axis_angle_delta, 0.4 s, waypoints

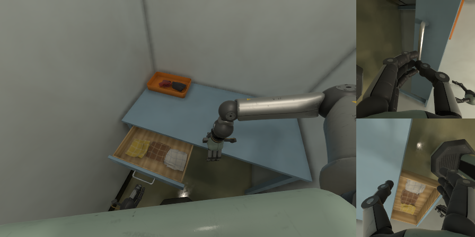R 404 -208 935, 9 0 -100, -100 5 -9, 99, tips 0 -59 145, 23 57 147, 0 57 147, -23 57 147. L 287 209 718, 83 -40 -39, 35 -17 92, 0, tips 0 7 144, 23 -3 146, 0 -8 147, -23 -4 146. Base. Head -6 53. Camera 127 -8 1591, 60 -6 -80, -10 -100 0

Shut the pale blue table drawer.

right position: 0.0 0.0 0.0; rotation: -0.96 0.25 0.14 0.1; gripper: 10.0; thumb: 0.0 0.0 0.0; index: 0.0 0.0 0.0; middle: 0.0 0.0 0.0; ring: 0.0 0.0 0.0
left position: 0.8 -0.2 -0.4; rotation: 0.71 0.67 0.22 0.4; thumb: 0.0 -0.2 -0.1; index: 0.0 0.0 0.0; middle: 0.0 0.3 -0.1; ring: 0.0 0.0 0.0
base: 0.0 0.0 0.0
